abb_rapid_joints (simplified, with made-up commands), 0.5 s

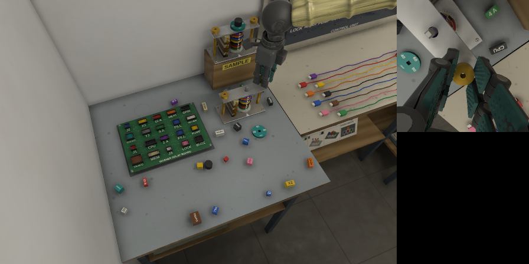R joints 120 57 48 104 -77 -71 -150, 722 -378 958, -1 0 -100, 16 -99 0, 22. Torso joints 658. Base. Camera 396 246 1679, 39 -38 -84, -71 -70 -2
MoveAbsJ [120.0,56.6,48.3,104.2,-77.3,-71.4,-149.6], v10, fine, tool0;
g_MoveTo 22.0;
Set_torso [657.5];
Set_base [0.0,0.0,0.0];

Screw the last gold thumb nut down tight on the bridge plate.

MoveAbsJ [118.4,56.6,48.8,104.1,-78.2,-70.8,-149.2], v30, fine, tool0;
g_MoveTo 12.5;
